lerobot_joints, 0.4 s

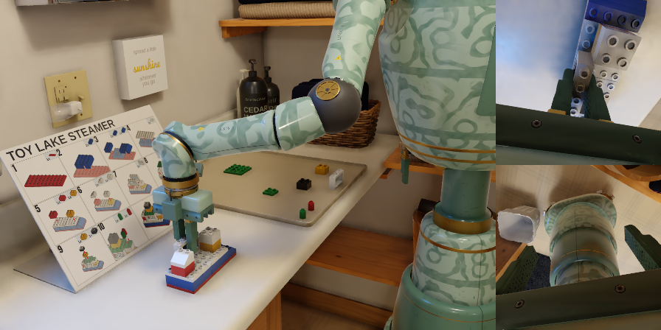R joints -1 2 -43 96 37 -114 80, 250 -35 15, 0 0 -100, 0 -100 0, 110. L joints -44 17 67 81 77 -94 -75, -88 628 56, 0 0 -100, -58 -82 -1, 14. Torso joints 528. Base. Camera -943 589 522, 94 -10 -34, -12 -99 -5
{"right_j1.pos": -0.8, "right_j2.pos": 1.7, "right_j3.pos": -42.6, "right_j4.pos": 95.8, "right_j5.pos": 37.5, "right_j6.pos": -114.0, "right_j7.pos": 80.3, "right_grip.pos": 100, "left_j1.pos": -44.4, "left_j2.pos": 17.2, "left_j3.pos": 66.7, "left_j4.pos": 81.4, "left_j5.pos": 77.2, "left_j6.pos": -94.0, "left_j7.pos": -75.3, "left_grip.pos": 13, "t1.pos": 527.7, "forward.pos": 0.0, "left.pos": 0.0, "turn_left.pos": 0.0}

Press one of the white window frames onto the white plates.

{"right_j1.pos": -0.8, "right_j2.pos": 1.6, "right_j3.pos": -42.8, "right_j4.pos": 95.5, "right_j5.pos": 37.3, "right_j6.pos": -113.8, "right_j7.pos": 80.3, "right_grip.pos": 100, "left_j1.pos": -42.7, "left_j2.pos": 17.3, "left_j3.pos": 67.1, "left_j4.pos": 79.4, "left_j5.pos": 75.6, "left_j6.pos": -93.6, "left_j7.pos": -76.9, "left_grip.pos": 0, "t1.pos": 528.7, "forward.pos": -0.1, "left.pos": 0.1, "turn_left.pos": 0.0}
